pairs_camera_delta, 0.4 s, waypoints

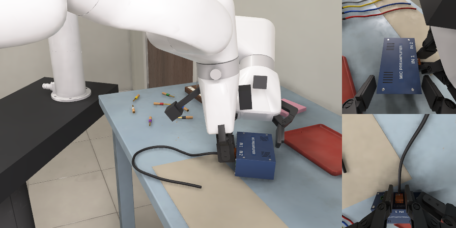R 107 63 711, 15 91 38, 18 -40 90, 24. L 170 50 746, -12 92 -38, -98 -7 16, 89. Camera 384, -1 -91 -41

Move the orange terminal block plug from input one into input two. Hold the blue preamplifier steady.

R: position x=+0 y=+0 z=+0 rotation rx=+0.0 ry=-0.4 rz=+0.4 grip=-24 | L: position x=+0 y=+0 z=+0 grip=-44
